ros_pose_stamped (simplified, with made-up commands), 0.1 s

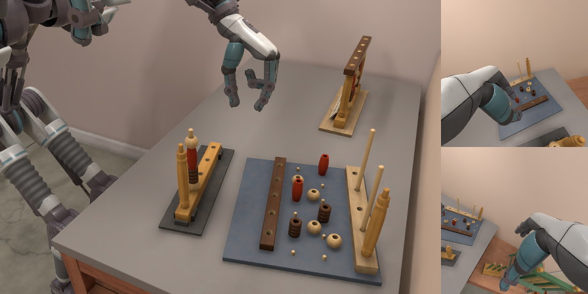R 644 -391 512, 0 0 -100, 100 0 0, 119, tips 21 -14 152, 30 130 154, 6 130 155. L 735 -26 257, 4 -29 -96, -97 -22 3, 16, tips 22 -32 153, 23 -82 155, 9 -54 93. Base. Camera 1012 -674 627, -38 73 -57, 89 46 0
right_pose: {position: {x: 0.6441, y: -0.3914, z: 0.5123}, orientation: {x: 0.707, y: 0.707, z: -0.002, w: 0.001}}
right_gripper: {position: 0.1190}
right_thumb: {thumb_x: 0.0213, thumb_y: -0.0136, thumb_z: 0.1519}
right_index: {index_x: 0.0300, index_y: 0.1296, index_z: 0.1536}
right_middle: {middle_x: 0.0057, middle_y: 0.1303, middle_z: 0.1545}
left_pose: {position: {x: 0.7346, y: -0.0263, z: 0.2570}, orientation: {x: 0.775, y: -0.615, z: 0.105, w: 0.101}}
left_gripper: {position: 0.0158}
left_thumb: {thumb_x: 0.0217, thumb_y: -0.0320, thumb_z: 0.1533}
left_index: {index_x: 0.0231, index_y: -0.0821, index_z: 0.1553}
left_middle: {middle_x: 0.0086, middle_y: -0.0543, middle_z: 0.0927}
base: {forward: 0.0000, left: 0.0000, turn_left: 0.000}

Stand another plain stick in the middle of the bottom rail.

right_pose: {position: {x: 0.6436, y: -0.3914, z: 0.5121}, orientation: {x: 0.707, y: 0.707, z: -0.002, w: 0.001}}
right_thumb: {thumb_x: 0.0212, thumb_y: -0.0135, thumb_z: 0.1519}
left_pose: {position: {x: 0.7847, y: -0.0045, z: 0.2647}, orientation: {x: 0.778, y: -0.617, z: 0.083, w: 0.077}}
left_gripper: {position: 0.0108}
left_thumb: {thumb_x: 0.0217, thumb_y: -0.0360, thumb_z: 0.1533}
left_index: {index_x: 0.0239, index_y: -0.0795, index_z: 0.1552}
left_middle: {middle_x: 0.0086, middle_y: -0.0544, middle_z: 0.0922}
base: {forward: -0.0001, left: 0.0000, turn_left: 0.000}
